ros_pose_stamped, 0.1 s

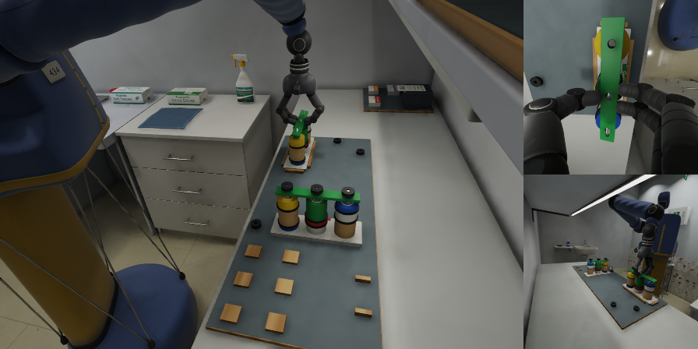R 813 60 140, 0 0 -100, -91 42 0, 21, tips 0 -24 158, 15 19 160, -15 20 159. Camera 561 -896 600, 9 82 -56, 98 -16 -8
pose: {position: {x: 0.8133, y: 0.0600, z: 0.1402}, orientation: {x: 0.538, y: -0.843, z: 0.001, w: 0.002}}
gripper: {position: 0.0210}
thumb: {thumb_x: 0.0000, thumb_y: -0.0242, thumb_z: 0.1584}
index: {index_x: 0.0152, index_y: 0.0192, index_z: 0.1597}
middle: {middle_x: -0.0152, middle_y: 0.0195, middle_z: 0.1594}

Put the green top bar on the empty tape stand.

pose: {position: {x: 0.8125, y: 0.0596, z: 0.1382}, orientation: {x: 0.538, y: -0.843, z: 0.000, w: 0.004}}
thumb: {thumb_x: 0.0000, thumb_y: -0.0252, thumb_z: 0.1589}
index: {index_x: 0.0152, index_y: 0.0198, index_z: 0.1597}
middle: {middle_x: -0.0152, middle_y: 0.0201, middle_z: 0.1594}
